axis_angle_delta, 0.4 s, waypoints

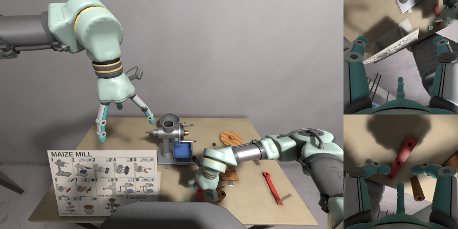R 342 -140 835, 0 0 -100, 0 -100 0, 48, tips 0 -32 133, 27 16 133, -28 16 133. L 398 148 1199, 0 0 -100, 0 -100 0, 142, tips 0 82 147, 71 -41 147, -71 -41 147. Base. Camera 111 1 1468, 76 1 -65, 1 -100 0

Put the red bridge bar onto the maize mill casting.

right position: 0.1 0.0 -5.5; thumb: 0.0 0.0 0.0; index: 0.0 0.0 0.0; middle: 0.0 0.0 0.0
left position: 0.0 0.0 0.0
base: 0.0 0.0 0.0
